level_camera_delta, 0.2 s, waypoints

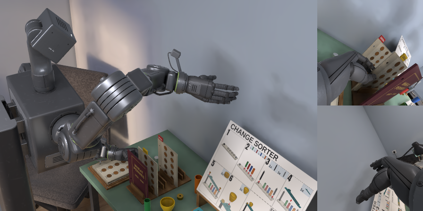R 178 814 1317, 81 27 52, 55 -5 -83, 81, tips 13 -10 103, 18 89 104, 3 90 105, -11 90 102, -24 88 86. L -100 1372 1630, 56 6 -82, -82 -1 -57, 7, tips 12 -29 104, 20 -49 106, 5 -48 106, -9 -34 55, -18 -33 50. Base. Camera 2208, -1 56 83, 100 2 0

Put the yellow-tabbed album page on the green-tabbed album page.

R500500500 L501500499500500500493t500496500i500506500m500506499r500500499l500500500 B500500500
